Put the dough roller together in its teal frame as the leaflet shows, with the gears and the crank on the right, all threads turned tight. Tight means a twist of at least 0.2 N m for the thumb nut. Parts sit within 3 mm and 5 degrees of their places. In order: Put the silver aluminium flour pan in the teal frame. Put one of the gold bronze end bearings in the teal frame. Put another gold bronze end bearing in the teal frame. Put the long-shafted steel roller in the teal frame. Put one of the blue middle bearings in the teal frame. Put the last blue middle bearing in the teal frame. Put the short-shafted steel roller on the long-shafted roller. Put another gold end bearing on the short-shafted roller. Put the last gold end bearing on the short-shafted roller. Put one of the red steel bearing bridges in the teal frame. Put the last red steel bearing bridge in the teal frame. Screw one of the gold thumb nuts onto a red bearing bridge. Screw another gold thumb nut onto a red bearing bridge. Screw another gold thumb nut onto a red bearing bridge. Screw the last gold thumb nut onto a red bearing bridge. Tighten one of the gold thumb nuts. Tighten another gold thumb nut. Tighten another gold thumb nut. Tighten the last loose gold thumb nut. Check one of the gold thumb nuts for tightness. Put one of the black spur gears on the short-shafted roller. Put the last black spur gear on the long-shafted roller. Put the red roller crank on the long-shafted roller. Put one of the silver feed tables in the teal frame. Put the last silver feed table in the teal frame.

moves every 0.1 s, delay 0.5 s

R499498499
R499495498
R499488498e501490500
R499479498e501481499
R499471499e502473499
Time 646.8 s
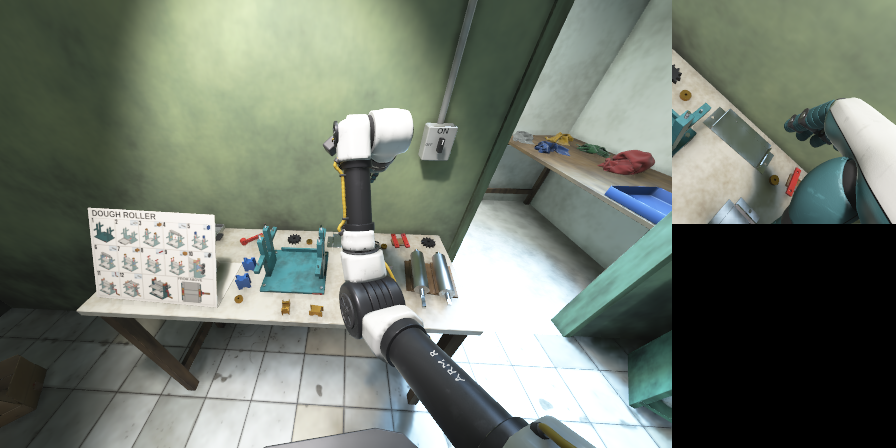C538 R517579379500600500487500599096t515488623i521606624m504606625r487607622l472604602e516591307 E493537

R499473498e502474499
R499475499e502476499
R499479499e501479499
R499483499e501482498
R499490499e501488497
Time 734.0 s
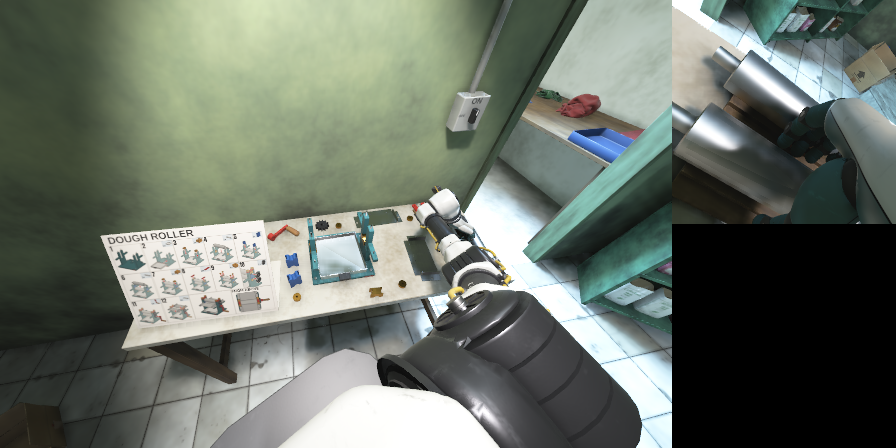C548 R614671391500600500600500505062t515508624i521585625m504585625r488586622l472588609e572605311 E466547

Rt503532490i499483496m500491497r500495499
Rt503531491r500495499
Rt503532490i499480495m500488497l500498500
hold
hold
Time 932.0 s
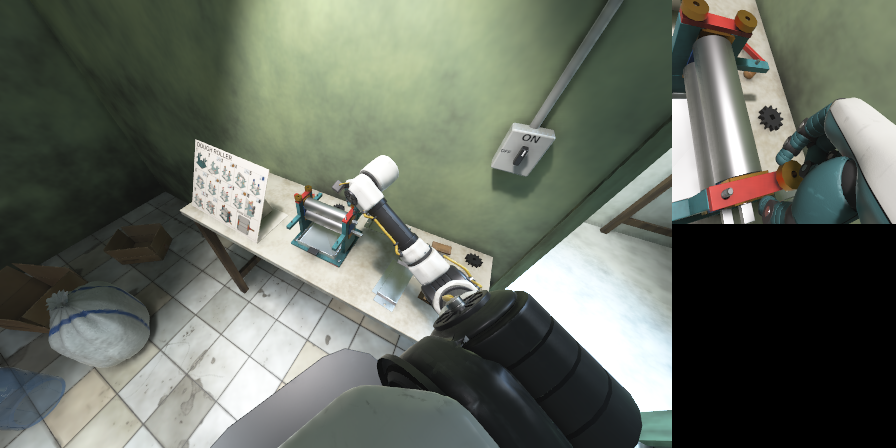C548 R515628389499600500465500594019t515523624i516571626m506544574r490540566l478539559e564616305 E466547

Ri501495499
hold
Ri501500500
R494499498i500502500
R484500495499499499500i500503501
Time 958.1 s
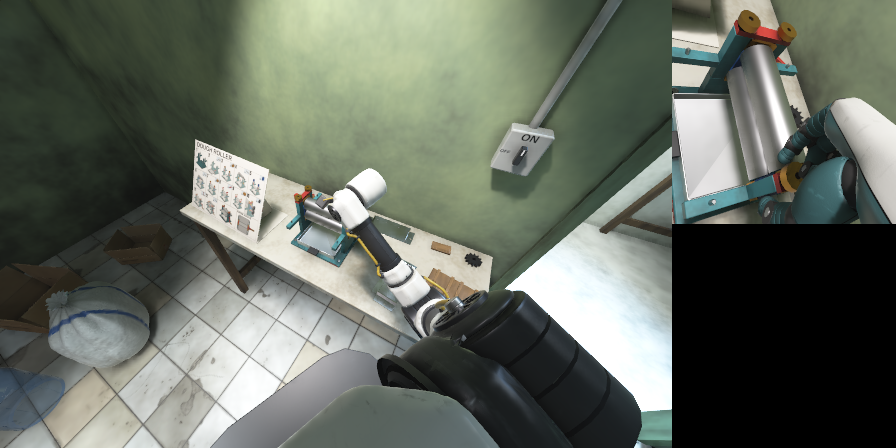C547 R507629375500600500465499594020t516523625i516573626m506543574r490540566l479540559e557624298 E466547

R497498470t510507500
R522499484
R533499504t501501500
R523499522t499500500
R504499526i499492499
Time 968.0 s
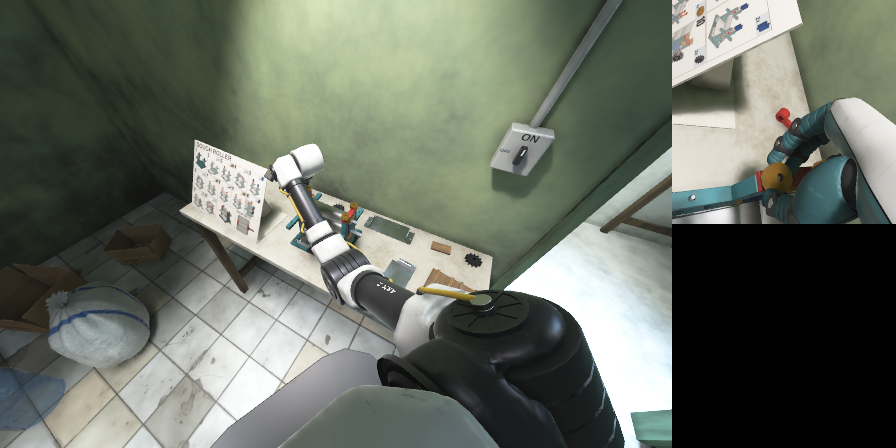C548 R467629401500600500458500591018t515530624i524563626m506563625r490541558l479541552e507610312 E466547

R500498499500520499500r500501500
R500498499500520500500
R500497498500520500500
R500498498500520500500
R500498499500520500500
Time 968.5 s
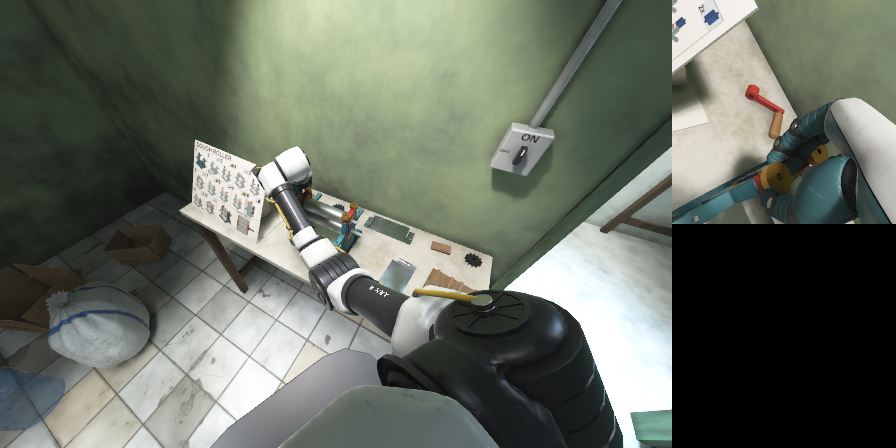C548 R467629402500600500493500600018t516530624i525563626m506563625r490542556l478542551e501609309 E466547

R500497499500520500500
R501498498500521499500
R501498498500520499500
R501497499500516500500t503522492
Rt503525491i497486495m500489496
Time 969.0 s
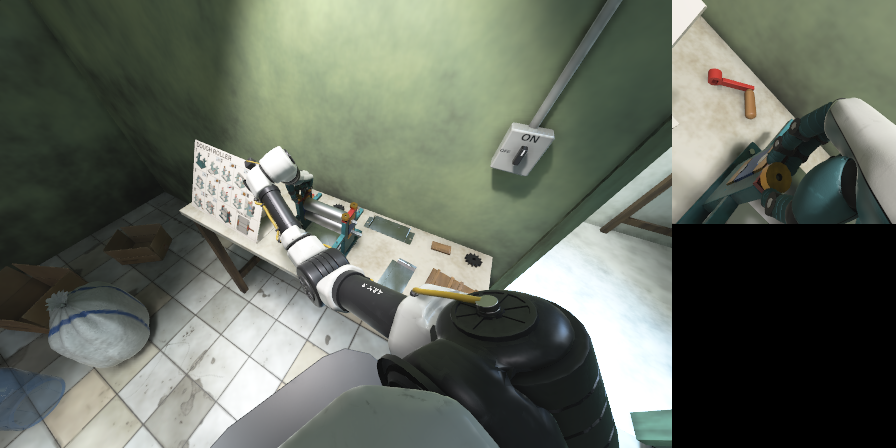C548 R467629401500600500529500596018t516530624i525563626m506563625r490543556l478542551e495604309 E466547

Rt504528489i497484494m499488495
Rt504530488m499487494
Rm499488494
R500498498
hold
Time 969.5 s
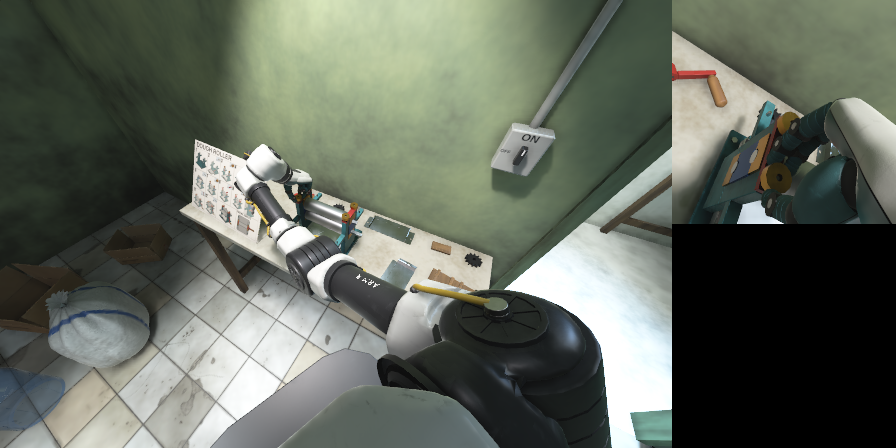C548 R467629401500600500559500580018t515529624i525562626m506563625r490543556l478542551e491597312 E466547

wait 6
Rt505528489m500489495
Rt502514496i498493498m500494498
Rt500499500i500501500m499500500
Rt500498500i500502500m500502500
Rt500496500i500504500m500504500
Rt500494500i500509500m500508500r500498502l500499502
Rt500494500i499508499m500507500r500499504l500499503
Rt500497500i499505500r500497505l501498506
Rt500500501i499501500m501501500r500499506l500499503
R499498498500496500500t500501500i499499500r500500504
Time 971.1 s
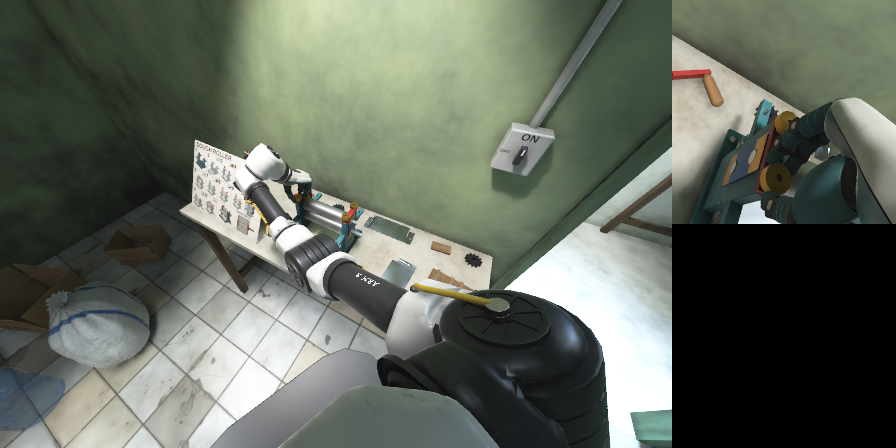C548 R467629401500600500561500579021t515527624i525563626m505563625r490543556l478542551e490597312 E466547

R500498498501489500500r500500504l500500502
R501498498501483500500r500500502
R501498499500481500500r500500502
R500498499500481500500l500500502
R499498499500482500500r500500501
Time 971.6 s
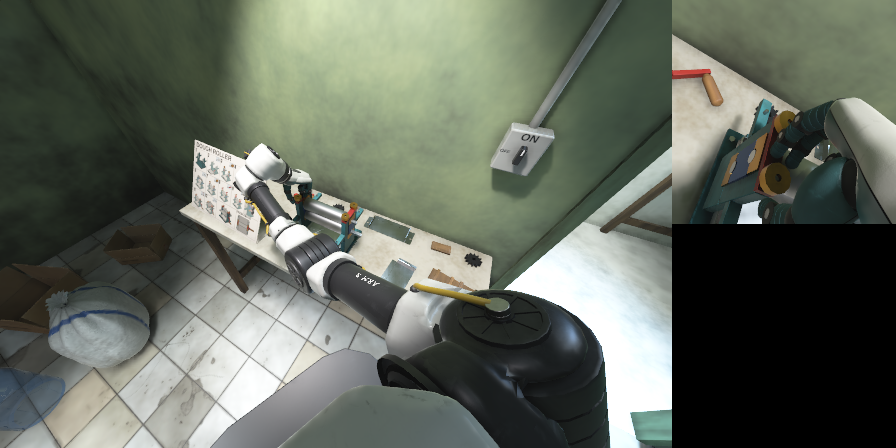C548 R467629401500600500561500579035t515522624i524572626m506571625r490540561l478540556e490597312 E466547

R499498499500482500500
R500498498500482500500l501500501
R500498498500482500500
R500498498500482500500l501499501
R500498499501481500500
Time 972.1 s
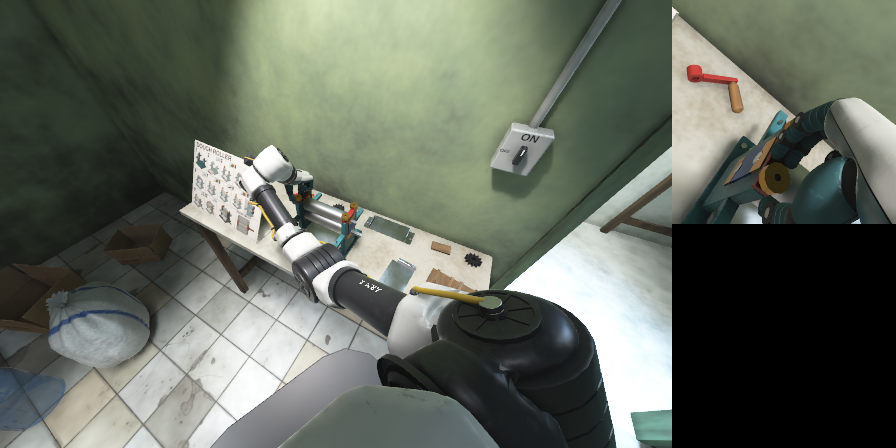C548 R467629402500600500537500593033t515522624i524571625m507571625r490541565l478540558e494603310 E466547

R500498499501481500500
R500499498500482500500
R500498498500482500500
R499498498500482500500
R500498499500482500500
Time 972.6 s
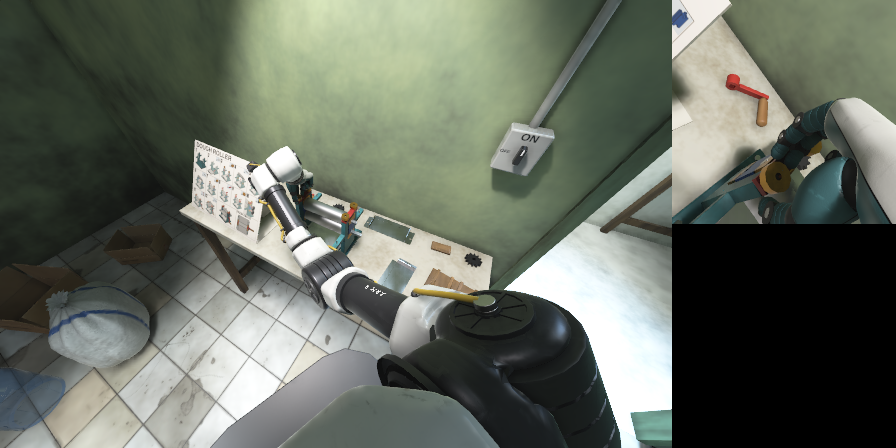C548 R467629401500600500506500600033t515523624i524571625m507571625r490540566l479540559e498607309 E466547

R500498499500482500500
R500498499500482500500
R500498498500482501500
R500498498500482501500
R500498498500482500500
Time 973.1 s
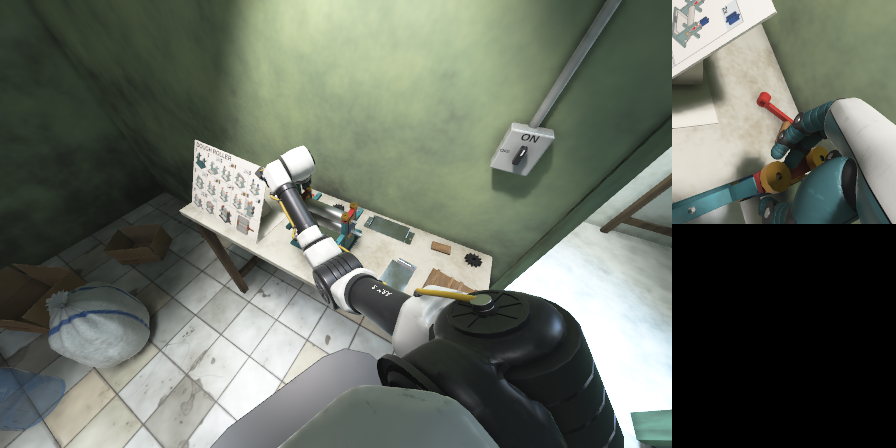C548 R467629401501600501473500596033t515523624i524571625m507571625r490540566l479539560e504610310 E466547

R499498499500482500500
R499498499500486500500
hold
hold
Rt500501500i500499500m500499500
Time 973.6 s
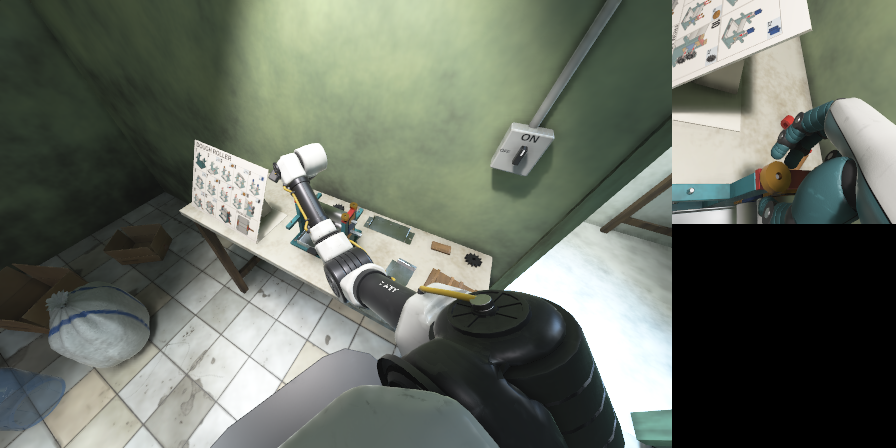C548 R467629401500600501443500582033t515523624i524571625m507571625r490540566l479539560e509609313 E466547

R500498498500500500500t500504500i500496500m500495500
Ri500496500
Rt500504500i500495500m500495500
Rt500504500i500495500m500495500
Rt500504500i500495500m500499500
Rt500504500i500501500m500501500
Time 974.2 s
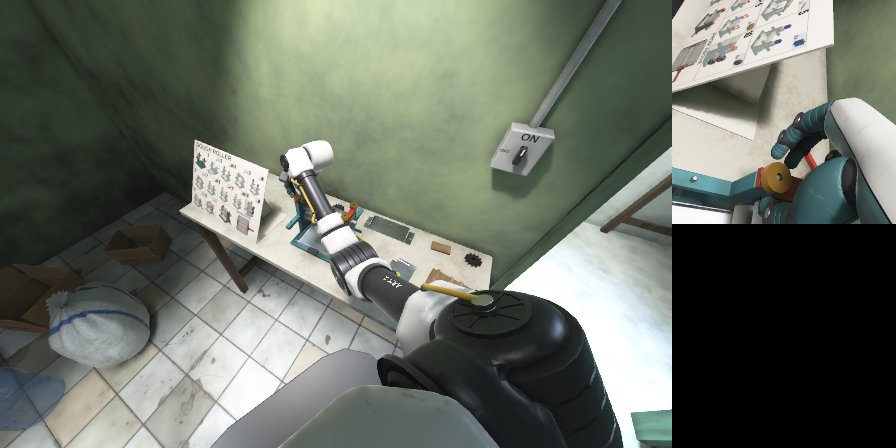C548 R467629401500600501429500570033t515523624i524571625m507570625r490540566l479539560e512608316 E466547

Rt500506499i499496499m500496499l500500499
Rt501517495i498490497m499490496r500500497l500500498
Rt503527490i498484495m499484494l501500497
Rt503528489i498483495m499484493r500500497
Rt504529488i498483494m499484493r500500497l501501497
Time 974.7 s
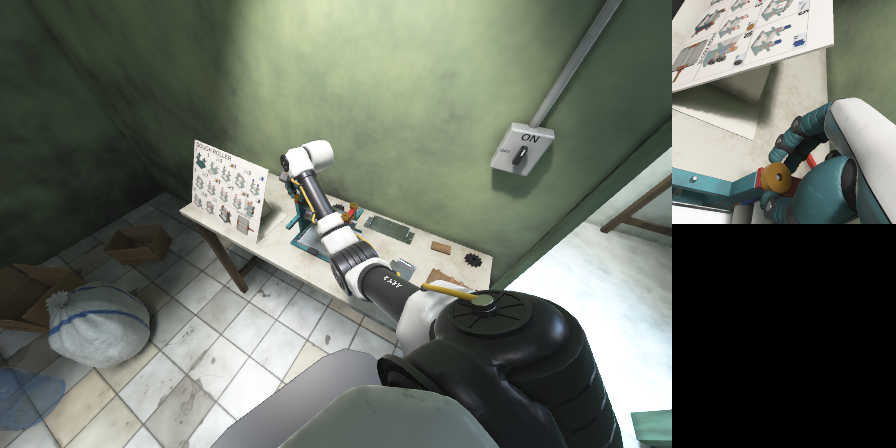C548 R467629401500600500429500570022t515528624i524565626m507565626r490540566l479539560e512608316 E466547

Rr500500497
R500498498500505500500r500500497l500500498
R500498498500513500500r500500497l500500498
R500498498500518500500
R500498498500520500500i496483494r500501497l500501498
R499498499500520500500
R499498499500521500500t506525490i496484494m501487494l500501498
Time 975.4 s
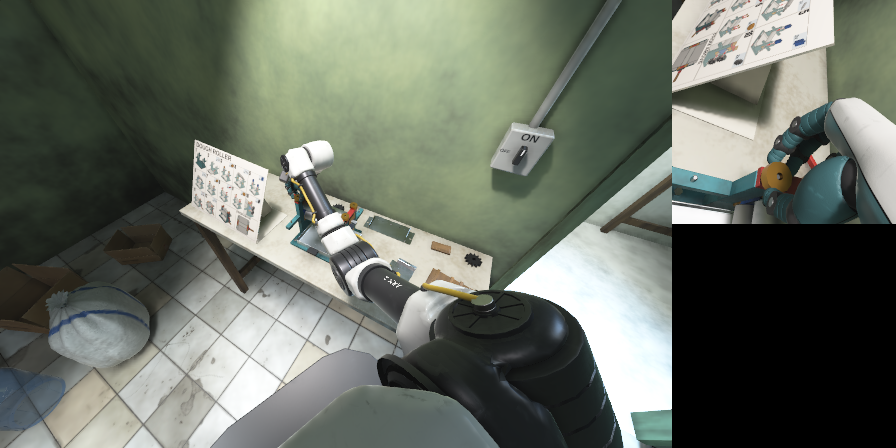C548 R467629401500600500429500570017t515531624i525564625m505563625r490540561l479540555e512608316 E466547

R500498498500521500500t506523491i497485495m501489495r500501499
R500498498500520499500t507526490i497484495m500488495l500501499
R499498498500520499500t507529488i497483494m499486494r499501499l500501499
R499498498500520500500r499501499
R500498499501520500500t508529488r499501499
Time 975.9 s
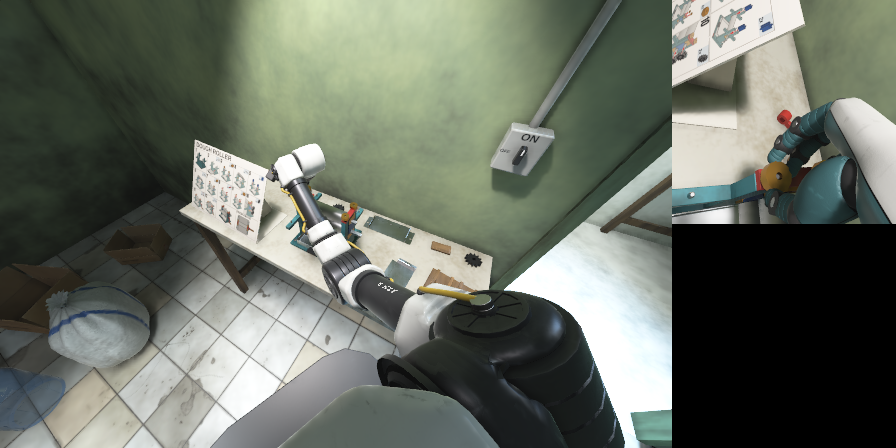C548 R467629401500600500455500589017t513531624i524564625m505562625r490541557l479540552e508610312 E466547

R500498499500521499500
R500498499500521499500
R500498499500520500500
R500498499500517500500
R500498499500512500500t511529488m500487495r500501500
